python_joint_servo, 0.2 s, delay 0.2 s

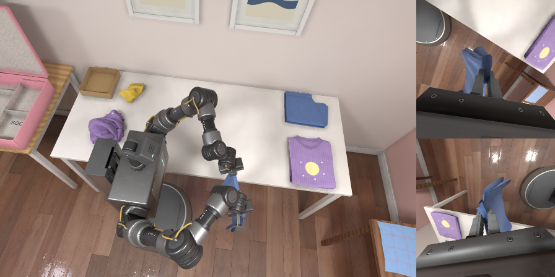R joints 137 17 -113 96 -70 31 63, 552 -128 1123, 25 7 -97, -93 -27 -26, 10. L joints 143 4 -113 99 -69 35 108, 498 63 1122, 25 8 -97, 93 27 26, 10. Torso joints 643. Base. Camera 387 -439 2344, -3 48 -88, 99 13 4
right.servo_j([2.392, 0.295, -1.976, 1.667, -1.215, 0.537, 1.097])
right.gripper.move(0.010)
left.servo_j([2.491, 0.072, -1.975, 1.735, -1.206, 0.606, 1.892])
left.gripper.move(0.010)
torso.move(0.643)
base.move(0.000, 0.000, 0.000)

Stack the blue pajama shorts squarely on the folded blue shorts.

right.servo_j([2.392, 0.295, -1.977, 1.665, -1.215, 0.538, 1.095])
right.gripper.move(0.006)
left.servo_j([2.491, 0.070, -1.976, 1.732, -1.207, 0.608, 1.889])
left.gripper.move(0.006)
base.move(0.109, 0.000, -0.006)
